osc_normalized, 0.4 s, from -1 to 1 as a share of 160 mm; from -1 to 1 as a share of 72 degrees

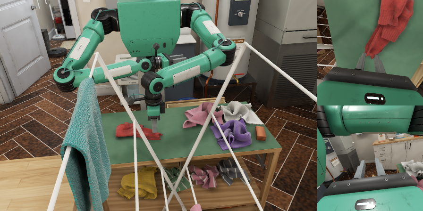R 278 148 1048, -21 98 0, 98 21 -1, 30. L 641 -34 895, -1 -1 -100, -100 8 1, 27. Base. Camera 1498 -81 1531, -85 7 -53, 10 99 -4

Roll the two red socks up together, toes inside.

[0.000, 0.000, 0.000, 0.000, 0.000, 0.000, 0.45, -0.003, 0.018, 0.020, 0.001, 0.002, 0.196, 0.51, 0.000, 0.000, 0.000]
